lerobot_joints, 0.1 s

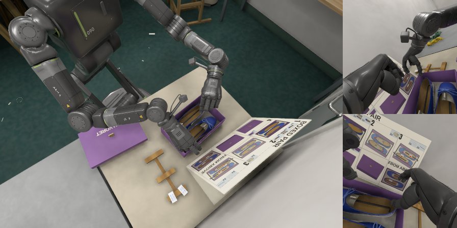R joints 42 16 -39 85 5 -68 62, 631 -116 125, 29 20 -94, 92 -33 21, 67, tips 15 7 124, 23 89 126, 6 89 125, -10 40 66, -21 39 60. L joints 48 14 -31 68 91 -55 -58, 599 -6 204, 22 -57 -79, -29 74 -61, 0, tips 21 -44 80, 18 -48 125, 6 -44 74, -10 -40 66, -23 -39 60. Torso joints 351. Base. Camera 688 -354 902, -24 35 -91, 81 59 1
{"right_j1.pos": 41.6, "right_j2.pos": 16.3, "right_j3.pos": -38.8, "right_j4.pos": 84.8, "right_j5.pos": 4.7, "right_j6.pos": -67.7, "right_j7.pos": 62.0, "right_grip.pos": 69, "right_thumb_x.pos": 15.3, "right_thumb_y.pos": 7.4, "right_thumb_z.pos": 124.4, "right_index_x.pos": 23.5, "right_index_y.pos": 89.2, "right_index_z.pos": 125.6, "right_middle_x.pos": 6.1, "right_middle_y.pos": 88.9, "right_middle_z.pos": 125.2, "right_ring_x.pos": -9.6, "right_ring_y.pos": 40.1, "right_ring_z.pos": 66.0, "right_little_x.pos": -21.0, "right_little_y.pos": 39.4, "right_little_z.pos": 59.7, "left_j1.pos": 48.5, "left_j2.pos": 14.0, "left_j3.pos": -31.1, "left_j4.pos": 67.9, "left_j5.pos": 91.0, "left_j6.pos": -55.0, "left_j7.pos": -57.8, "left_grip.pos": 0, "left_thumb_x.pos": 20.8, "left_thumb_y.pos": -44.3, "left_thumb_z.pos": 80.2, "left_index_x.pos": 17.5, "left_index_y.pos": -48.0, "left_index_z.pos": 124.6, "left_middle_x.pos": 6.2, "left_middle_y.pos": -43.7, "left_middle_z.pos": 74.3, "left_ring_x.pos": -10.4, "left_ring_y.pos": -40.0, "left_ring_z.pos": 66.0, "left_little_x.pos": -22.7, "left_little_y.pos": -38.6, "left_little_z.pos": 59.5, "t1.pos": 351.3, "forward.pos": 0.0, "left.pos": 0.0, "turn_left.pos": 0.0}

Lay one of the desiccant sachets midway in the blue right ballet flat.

{"right_j1.pos": 44.7, "right_j2.pos": 20.9, "right_j3.pos": -36.8, "right_j4.pos": 80.3, "right_j5.pos": 11.9, "right_j6.pos": -67.3, "right_j7.pos": 57.6, "right_grip.pos": 56, "right_thumb_x.pos": 15.3, "right_thumb_y.pos": 13.4, "right_thumb_z.pos": 124.4, "right_index_x.pos": 23.5, "right_index_y.pos": 79.1, "right_index_z.pos": 125.6, "right_middle_x.pos": 6.1, "right_middle_y.pos": 83.9, "right_middle_z.pos": 125.2, "right_ring_x.pos": -9.6, "right_ring_y.pos": 40.0, "right_ring_z.pos": 65.9, "right_little_x.pos": -21.7, "right_little_y.pos": 39.2, "right_little_z.pos": 59.0, "left_j1.pos": 48.5, "left_j2.pos": 14.0, "left_j3.pos": -31.1, "left_j4.pos": 68.0, "left_j5.pos": 91.0, "left_j6.pos": -55.0, "left_j7.pos": -57.7, "left_grip.pos": 0, "left_thumb_x.pos": 20.8, "left_thumb_y.pos": -44.4, "left_thumb_z.pos": 80.1, "left_index_x.pos": 17.6, "left_index_y.pos": -47.7, "left_index_z.pos": 124.8, "left_middle_x.pos": 6.1, "left_middle_y.pos": -43.5, "left_middle_z.pos": 75.0, "left_ring_x.pos": -10.4, "left_ring_y.pos": -39.7, "left_ring_z.pos": 66.4, "left_little_x.pos": -22.7, "left_little_y.pos": -38.6, "left_little_z.pos": 59.4, "t1.pos": 351.0, "forward.pos": 0.0, "left.pos": -0.2, "turn_left.pos": 0.0}
